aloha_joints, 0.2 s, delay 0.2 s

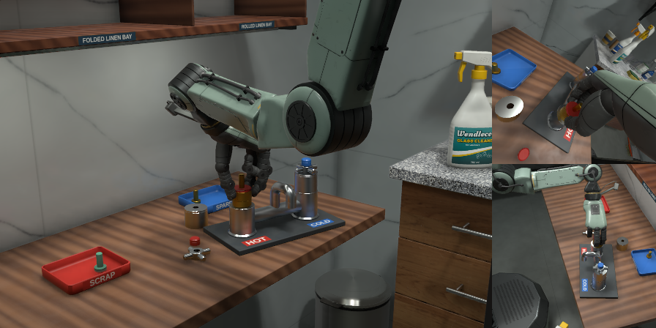R joints 22 11 86 -37 -95 87, 472 -295 110, 1 -1 -100, -40 -92 0, 29, tips 19 31 148, 32 80 150, 7 80 149, -13 52 67. Torso joints 817. Camera -122 720 517, 48 -83 -29, -87 -49 -1
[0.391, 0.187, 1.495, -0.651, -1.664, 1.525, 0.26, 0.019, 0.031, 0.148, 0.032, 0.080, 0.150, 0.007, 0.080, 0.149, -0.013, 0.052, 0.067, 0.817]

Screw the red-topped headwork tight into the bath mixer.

[0.393, 0.295, 1.346, -0.634, -1.826, 1.794, 0.13, 0.025, 0.076, 0.129, 0.027, 0.053, 0.140, 0.007, 0.059, 0.140, -0.013, 0.052, 0.067, 0.817]
